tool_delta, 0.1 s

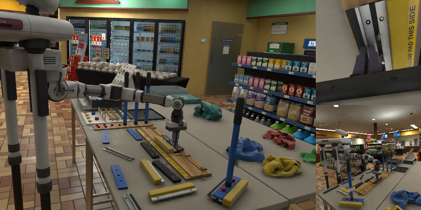R 132 532 1334, 0 100 -1, -91 0 -41, 5. Base. Camera 583, 2 24 97, 100 -6 0

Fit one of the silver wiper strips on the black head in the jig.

R500500508500500500495 B500500500
